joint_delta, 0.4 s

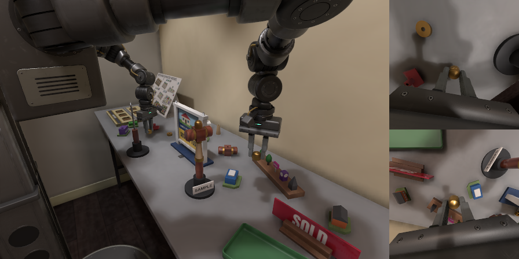R joints 99 44 -125 102 -60 1 -58, 499 -353 168, 0 0 -100, -42 91 0, 26. L joints 79 42 -119 104 -56 -16 80, 437 312 50, 0 0 -100, -94 -35 0, 26. Torso joints 813. Camera 15 -683 489, 55 74 -39, 80 -61 -3

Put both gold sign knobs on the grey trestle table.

R358503522418565430560474 L464485493456535493451474
